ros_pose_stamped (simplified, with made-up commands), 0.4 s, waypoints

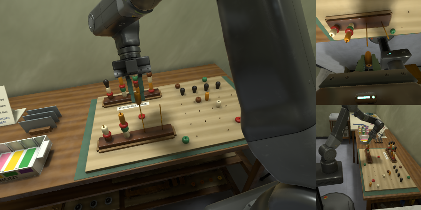R 466 211 223, -50 5 -87, -9 -100 0, 19. Base. Camera 16 243 533, 77 -16 -61, -27 -96 -9
pose: {position: {x: 0.4661, y: 0.2114, z: 0.2230}, orientation: {x: -0.965, y: 0.044, z: 0.258, w: 0.012}}
gripper: {position: 0.0190}
base: {forward: 0.0000, left: 0.0000, turn_left: 0.000}

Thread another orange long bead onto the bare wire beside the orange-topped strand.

pose: {position: {x: 0.4823, y: 0.2100, z: 0.2188}, orientation: {x: -0.965, y: 0.044, z: 0.258, w: 0.012}}
gripper: {position: 0.0151}
